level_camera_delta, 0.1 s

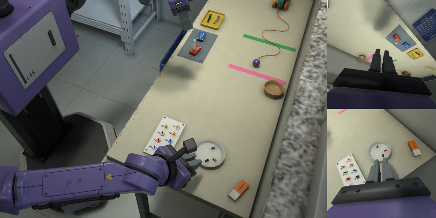R 74 681 330, 58 67 46, 62 1 -78, 11. L 69 548 715, 32 95 2, -7 1 100, 11. Camera 740, 0 81 59, 100 0 0

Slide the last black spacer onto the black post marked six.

R506512503502505497500 L515481547501499507500
